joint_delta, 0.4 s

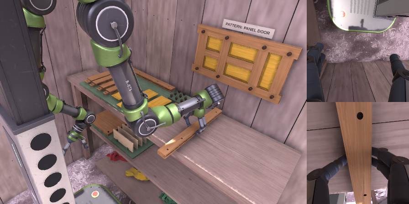R joints 17 12 89 38 -109 83, 517 -291 884, 0 -4 -100, 1 -100 4, 35, tips 0 -25 144, 12 27 146, -12 27 146. L joints 0 -20 68 0 -98 0, 110 220 619, -18 0 -98, -98 0 18, 126, tips 0 75 145, 12 -74 147, -12 -74 147. Torso joints 706. Base. Camera -246 -707 1574, 62 57 -54, 70 -71 5

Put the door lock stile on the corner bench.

R517500587534484629485t500532485i500472490m500472490 L499500500500500501500 B500500500
